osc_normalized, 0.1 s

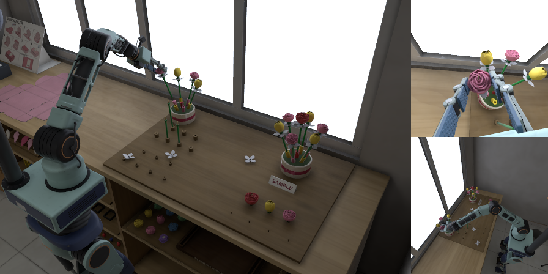R 777 212 286, 70 -12 -70, 19 -92 34, 45. Base. Camera -507 -971 1152, 65 47 -60, 56 -83 -3

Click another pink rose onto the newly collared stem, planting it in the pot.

[0.002, -0.003, -0.014, -0.004, -0.003, 0.001, 0.46, 0.000, 0.000, 0.000]
